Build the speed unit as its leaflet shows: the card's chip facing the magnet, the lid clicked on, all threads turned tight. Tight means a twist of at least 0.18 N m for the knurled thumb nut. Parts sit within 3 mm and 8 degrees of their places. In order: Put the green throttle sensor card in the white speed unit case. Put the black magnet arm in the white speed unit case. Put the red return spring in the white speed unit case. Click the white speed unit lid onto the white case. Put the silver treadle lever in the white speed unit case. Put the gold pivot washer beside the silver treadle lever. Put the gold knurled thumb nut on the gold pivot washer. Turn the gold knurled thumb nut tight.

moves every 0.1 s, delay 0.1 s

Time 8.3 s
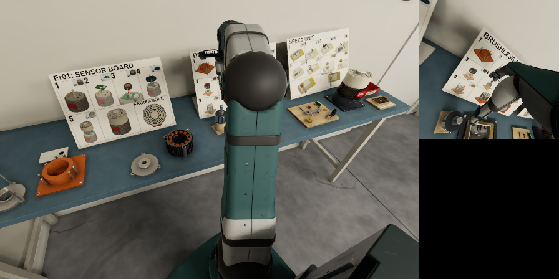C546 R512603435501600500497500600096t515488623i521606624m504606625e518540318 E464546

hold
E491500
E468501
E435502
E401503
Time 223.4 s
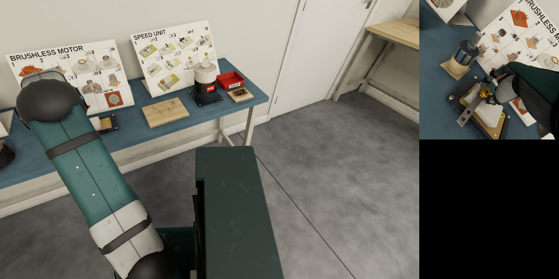C548 R362642405499600501439498579000t501536624i529557625m507545569e433555320 E408548

Ri494489496
Rt514511497i494489495
R500501500t514512496i494488494
Rt514514495i494487494
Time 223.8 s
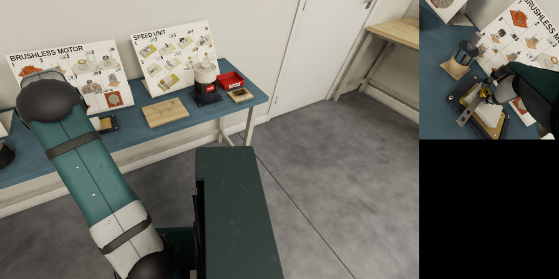C548 R362642405499600501439498579003t505534625i526560626m507545569e433555320 E408548

Rt513515494i494486494
Rt512516494
hold
Rt508518494i500483495
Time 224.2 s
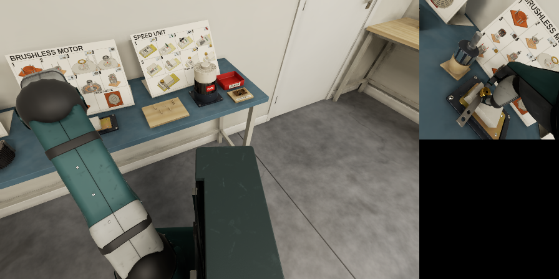C548 R362642405499600501439498579009t512530625i518563626m507545569e433555320 E408548

Rt502498500i498502500
Rt501495500i498505500
Rt499495500i500504500
Rt494498500i506502500
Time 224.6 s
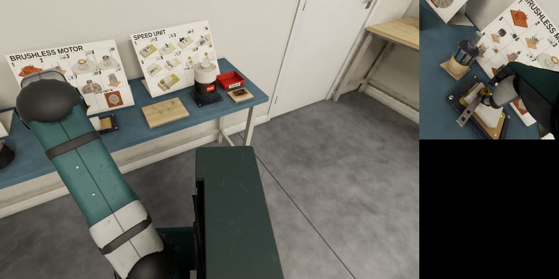C548 R362642405499600501439498579012t516528625i515566626m507545569e433555320 E408548

Rt487502500i512498500
Rt485507500i515494500
Rt489508500i511492500
Rt498510500i503490499
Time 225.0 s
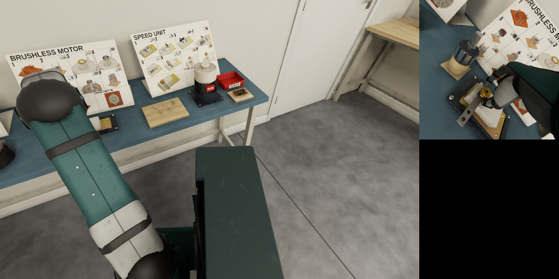C548 R362642405499600501439498579012t504528625i526566626m507545569e433555320 E408548

Rt508514498i495486496
Rt512516497i491484494
Rt514510499i493489496
Rt514509499
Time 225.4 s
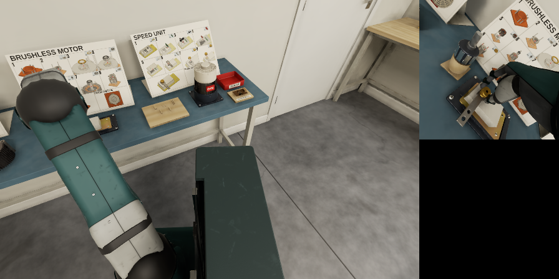C548 R363642405499600501439498579000t502536624i529557625m507545569e433555320 E408548

Rt514510498i494489496
Rt514512496i494488494
Rt513513495i493487494
Rt513515495i494486494
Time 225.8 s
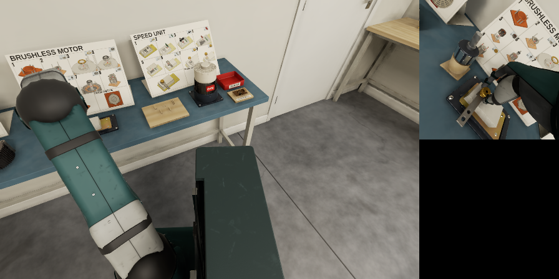C548 R362642405499600501439498579004t506533625i525560626m507545569e433555320 E408548

Rt513516494i495485494
Ri497484494
hold
Rt502499499i497501500
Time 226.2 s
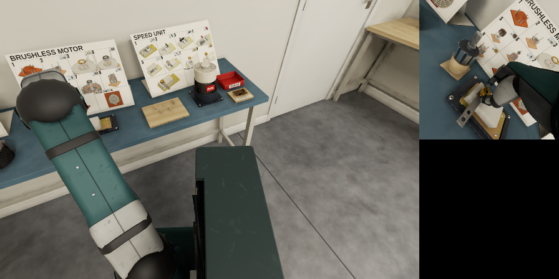C548 R362642405499600501439498579009t514530625i517563626m507545569e433555320 E408548

Rt501496499i499504500
Rt500496500i499505500
Rt496497500i503503500
Rt489500500i509500500
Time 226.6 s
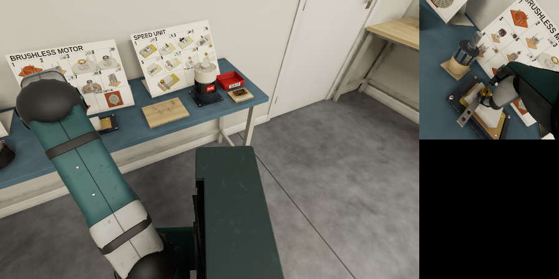C548 R362642405499600501439498579014t516527624i515567626m507545569e433555320 E408548

Rt485505500i514495500
Rt486508500i513492500
Rt494509500i506491499
Rt504512499i498488497
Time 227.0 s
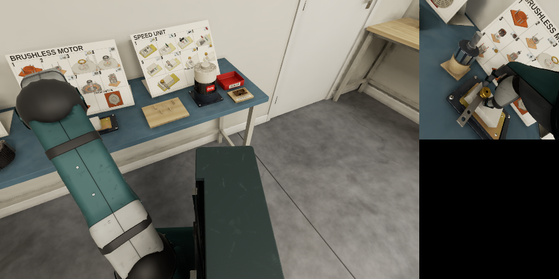C548 R362642405499600501439498579010t502529625i529564626m507545569e433555320 E408548

Rt512515498i493485495
Rt515510499i493488496
R500500500
Rt514510498
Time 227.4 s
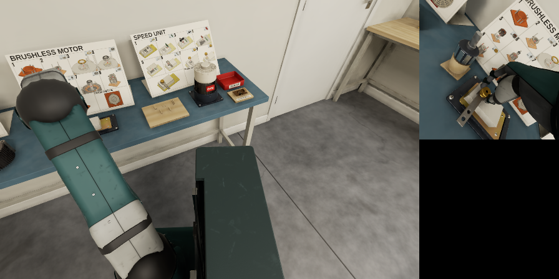C548 R362642405499600501439498579000t502536624i528557625m507545569e433555320 E408548

Rt513512497i494488495
Rt513513495i493487494
Rt513514495i493487494
Rt513515494i494486494
